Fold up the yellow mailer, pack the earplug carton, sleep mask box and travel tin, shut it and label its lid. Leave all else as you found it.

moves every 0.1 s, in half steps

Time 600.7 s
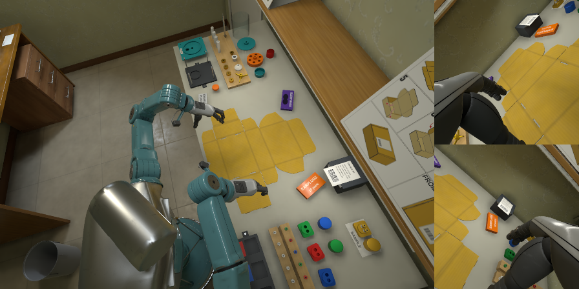C562 R493689302500600500599500517096t515488623i521606624m504606625e485647226 L459702382500600500401500483096t515512623i521394624m504394625e383700396

hold
B500503501
B501512502
B502524505
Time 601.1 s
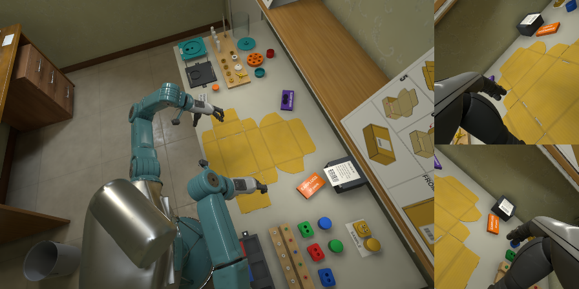C562 R493689305500600500599500517096t515488623i521606624m504606625e485647228 L458702385500600500402500483096t515512623i521394624m504394625e383700398

B502536507
B502546509
B503554510
B503559512
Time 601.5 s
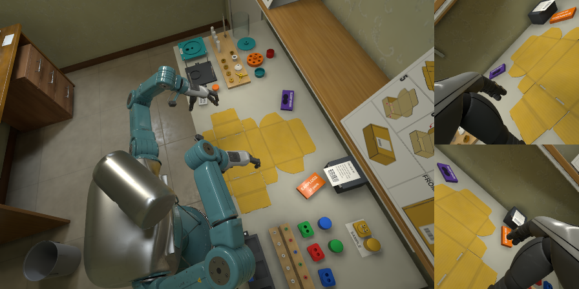C562 R489689329500600500598500520096t515488623i521606624m504606625e483647250 L452702408500600500402500480096t515512623i521394624m504394625e377700417

B503563513
B503564513
B503562512
B503559511
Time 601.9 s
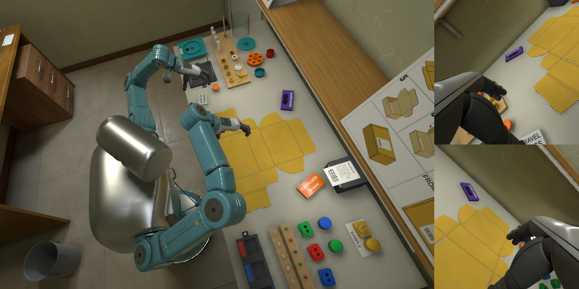C562 R483689361500600500597500524096t515488623i521606624m504606625e480647281 L443702439500600500403500476096t515512623i521394624m504394625e367700444

B503553510
B503545509
B502535508
B501525505
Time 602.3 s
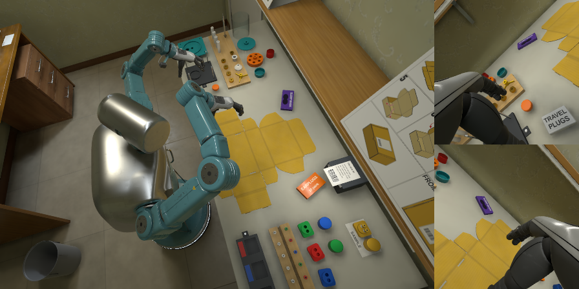C562 R478689383500600500596500526096t515488623i521606624m504606625e477647305 L436702459500600500404500474096t515512623i521394624m504394625e359700464

B501513503
hold
hold
hold
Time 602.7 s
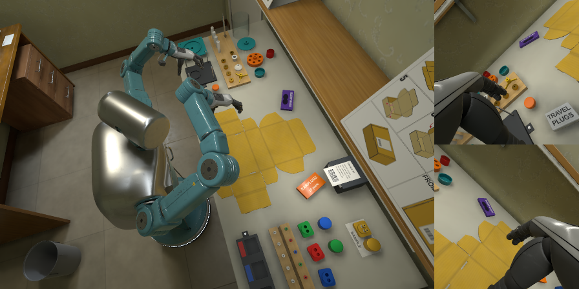C562 R477689384500600500596500527096t515488623i521606624m504606625e476647308 L435702461500600500404500473096t515512623i521394624m504394625e358700467

hold
hold
hold
hold
R498492501 L500494500
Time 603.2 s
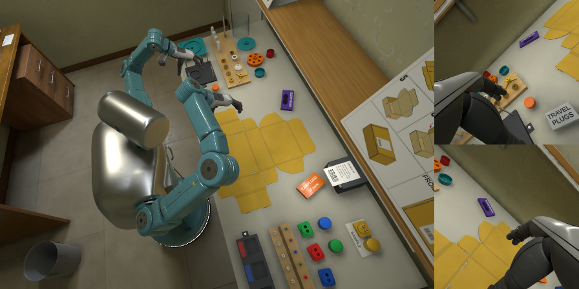C562 R477689384500600500596500527096t515488623i521606624m504606625e476647308 L435702461500600500404500473096t515512623i521394624m504394625e358700467

R497482500e493484498 L497482500e504490502
R496470498e489472496 L497470500e503480500
R496458498502500499500e486462495 L497460500500500497500e500466500
R499452498e484460495 L499452498e501458502
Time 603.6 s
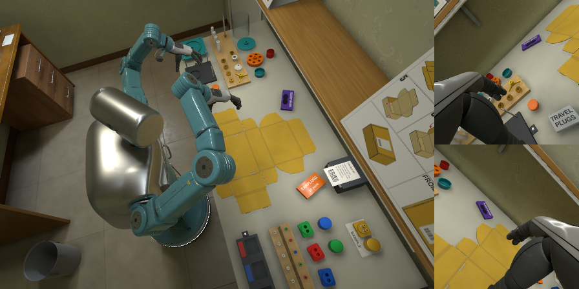C562 R476681384501600500596499527096t515488623i521606624m504606625e474642308 L435695461501600500404501473096t515512623i521394624m504394625e359696467

R503454500e485462497 L500454500e502456503
R500460500e486464498 L500460500e501460502
R498462501e486464498 L499462498e497460500
R500464500e488464497 L499464498e494458499
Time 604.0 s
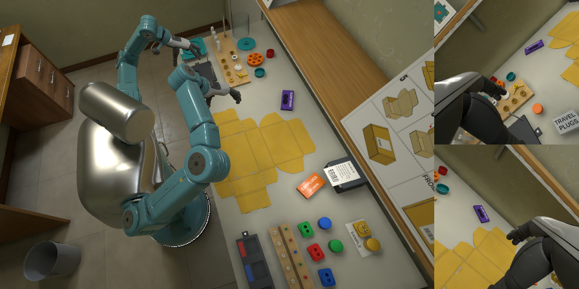C562 R476672384500600500596499527096t515488623i521606624m504606625e471634307 L434686461501600500404501473096t515512623i521394624m504394625e359687468

R500466500e488464497 L500464500e494458499
R500464500e488464497 L501464502e494460499
R500464500e488464497 L500462500e494458499
R500464500e489464499 L500464500e494458499
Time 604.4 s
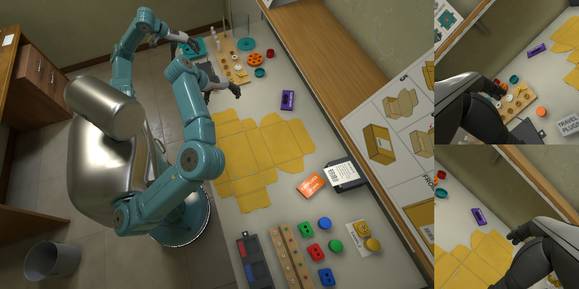C562 R476665384500600500596500527096t515488623i521606624m504606625e468626306 L434678461501600500404501473096t515512623i521394624m504394625e358678468

R502460499e488462497 L500462500e494454499
R500462500e489464499 L500462500e494456499
R500466500e489466499 L500464500e496458498
R500466500e489466499 L501464502e496460498
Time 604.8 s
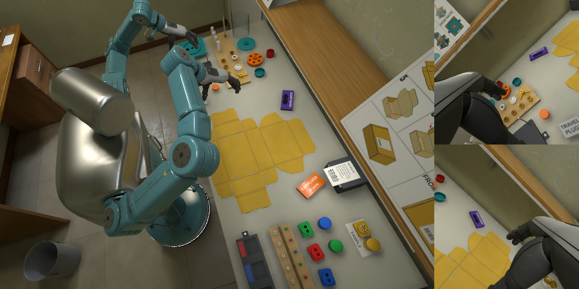C562 R477657384500600500596499527096t515488623i521606624m504606625e466619306 L435670461501600500404501473096t515512623i521394624m504394625e357669467

R500464500e489466499 L500466500e496460498
R500466500e490466500 L500466500e496460498
R500464500e490464500 L500464500e496456498
R503464500e490462500 L500464500e494454499
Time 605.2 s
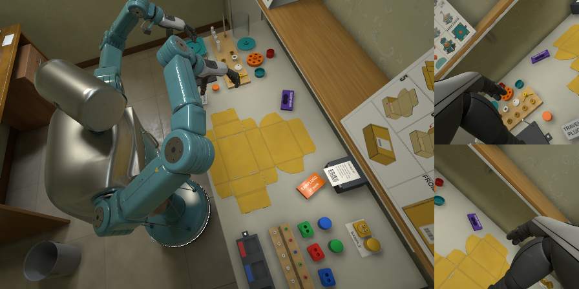C562 R477649384500600500596500527096t515488623i521606624m504606625e464611305 L435662461501600500404501473096t515512623i521394624m504394625e356660467

R503462500e490462500 L500462500e496454498
R503460500e490462500 L503460500e497452500
R500462500500500500500e490462500 L503462500500500500500e497454500
R500468500e492466499 L500468500e497458500
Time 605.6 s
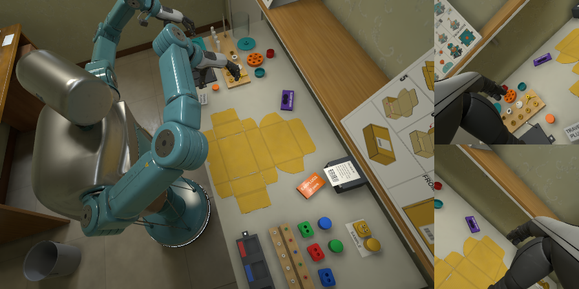C562 R477641384500600500596500527096t515488623i521606624m504606625e462604305 L435654461501600500404501473096t515512623i521394624m504394625e354650467

R503474500e494470499 L500474500e497466500
R503484500e497478500 L501484502e500478497
L503494500500500500500e502492499
Le504498499
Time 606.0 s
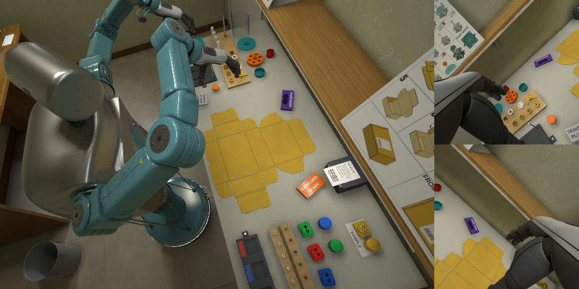C562 R477639384500600500596500527096t515488623i521606624m504606625e461599305 L435652461500600500404500473096t515512623i521394624m504394625e354646467

hold
hold
R500500500
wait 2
R500496503503502500500
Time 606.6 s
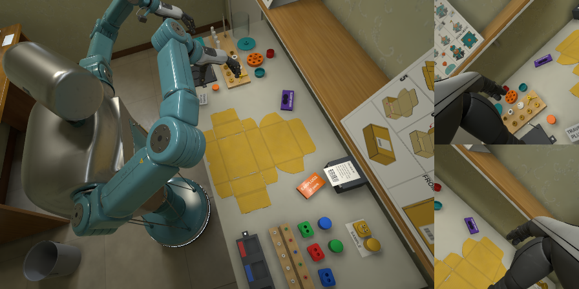C562 R477639384500600500596500527096t515488623i521606624m504606625e461599305 L435652461500600500404500473096t515512623i521394624m504394625e354646467

R501494504507506499500
R501490507512510499500
R500488510517514499500
R497490512522514503500
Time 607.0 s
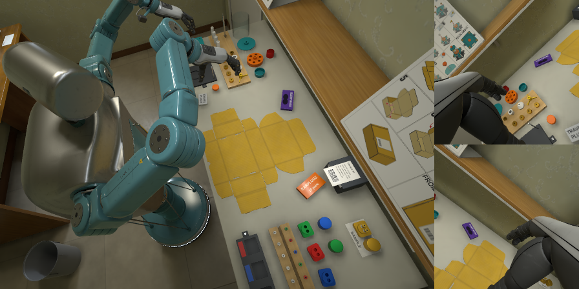C562 R477637387501599510598497519096t515488623i521606624m504606625e461598304 L435652461500600500404500473096t515512623i521394624m504394625e354646467

R481512515526510523500
R461536518528506549500e527534482
R445544520530504568500e531542478
R436534522533506578500e532544473
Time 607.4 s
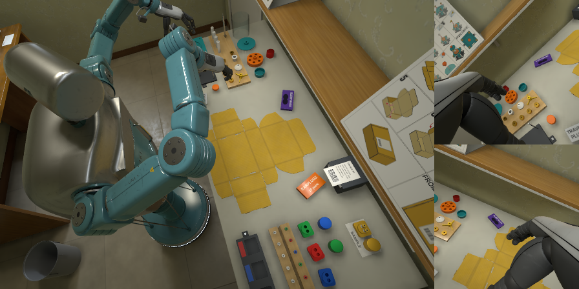C562 R467643392467589531594530516096t515488623i521606624m504606625e465604301 L435652461500600500404500473096t515512623i521394624m504394625e354646467

R430518521533512586500e532550470
R432500520535516594500e532556470
R442478520535522604500e531564466
R458456517533528611500e528566458
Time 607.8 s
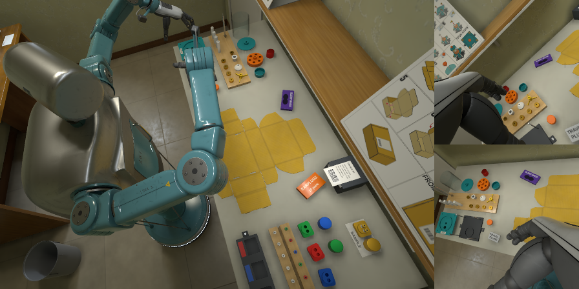C562 R452639397427538556556580520096t515488623i521606624m504606625e472616294 L435652461501600500404501473096t515512623i521394624m504394625e354646467

R481440512531534618500e525568460
R512428506527540623500e522574453
R547426499524544628500e516578449
R583434489519544632500e511578449
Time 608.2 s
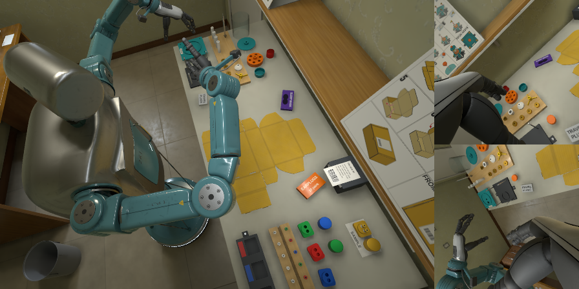C562 R458622399448463577481593532096t515488623i521606624m504606625e476630285 L435652461501600500404501473096t515512623i521394624m504394625e354646467

R615452479514544636500e505578448
R642478468509546639500e500580447
R661512456506546639500e493576445
R667548444504544639500e487572444
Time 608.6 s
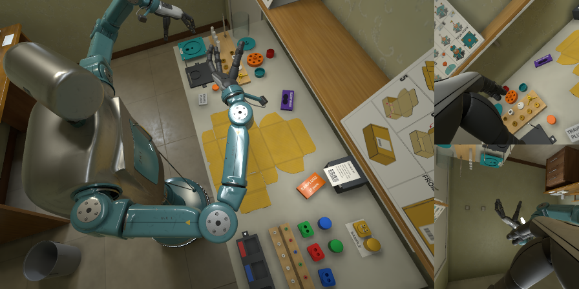C562 R491619391528444578425538554096t515488623i521606624m504606625e476646274 L435652461501600500404501473096t515512623i521394624m504394625e354646467

R661584434501540636500e483570445
R646618425500538634500e479566443
R624642419498536631500
R593658418498534625500
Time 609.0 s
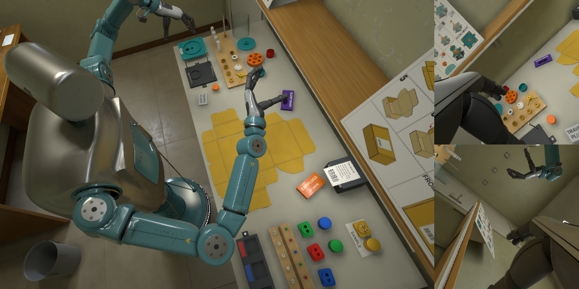C562 R522647374578500563441467574096t515488623i521606624m504606625e472659262 L435652461500600500404500473096t515512623i521394624m504394625e354646467

R564664415498532618500
R536664416496530612500e469540453
R520644414493528599500e471530456
R504626416490526586500e472524461
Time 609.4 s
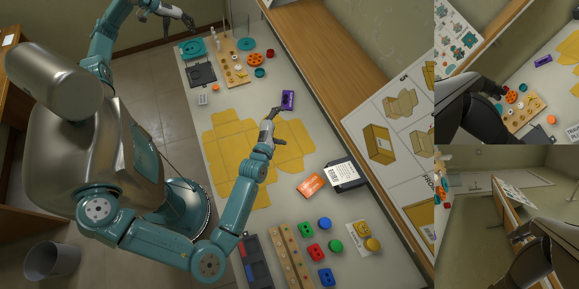C562 R529682356565561545496443582096t515488623i521606624m504606625e466668252 L435652461501600500404501473096t515512623i521394624m504394625e354646467

R492608421488522575500e475518464
R479592430489518567500e478514469
R471576439490514559500e481512472
R466562450491510550500e483508478
